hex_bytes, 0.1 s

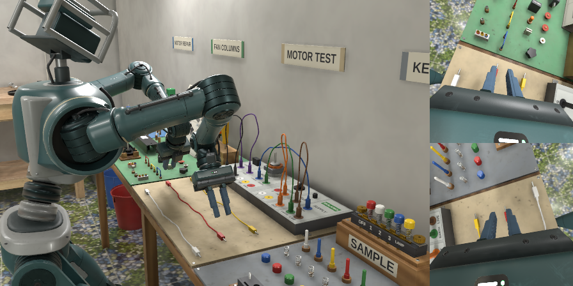R 15 495 1103, 25 82 -52, -93 5 -37, 22. L -170 493 1513, -24 80 55, 86 -9 50, 22. Base. Camera 572, 0 26 96, 100 1 0

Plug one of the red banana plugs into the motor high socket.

7E38188197FC87D7C8CD57E37EE81A7F987D867CD5800800800
